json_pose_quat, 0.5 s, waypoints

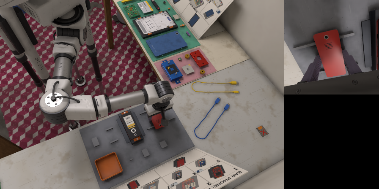R 698 30 22, -1 1 -100, -43 -90 0, 51. Camera 855 -331 910, -27 40 -88, 76 65 6
{"arm": {"position": [0.698, 0.030, 0.022], "rotation": [0.002, -0.976, 0.219, 0.004], "gripper": 0.051}}

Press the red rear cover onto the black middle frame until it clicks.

{"arm": {"position": [0.690, 0.013, 0.050], "rotation": [0.002, -0.977, 0.215, 0.004], "gripper": 0.045}}
